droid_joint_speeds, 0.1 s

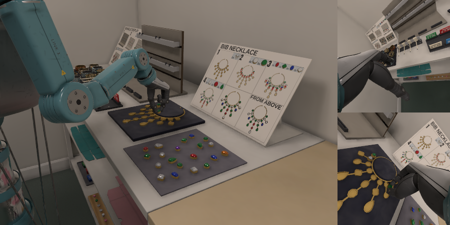R joints 3 15 1 107 2 -72 23, 449 -328 59, 0 0 -100, 95 -32 0, 3, tips 15 33 124, 16 59 125, 6 44 66. L joints 8 40 -1 143 32 -101 32, 372 283 238, 0 0 -100, -100 0 0, 96, tips 15 12 123, 21 -106 124, 4 -106 125. Torso joints 399. Base. Camera -297 -807 418, 80 47 -39, 51 -86 0

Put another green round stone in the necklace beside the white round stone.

[0.57, -0.07, -0.74, -0.55, -0.63, -0.28, 1.20, 1.00, 0.000, 0.000, 0.000, 0.000, 0.000, 0.000, 0.000, 0.000, 0.000, -0.01, 0.00, 0.00, 0.01, 0.00, 0.00, 0.00, 0.00, 0.000, 0.000, 0.000, 0.000, 0.000, 0.000, 0.000, 0.000, 0.000, 0.001, 0.000, 0.000, 0.00]
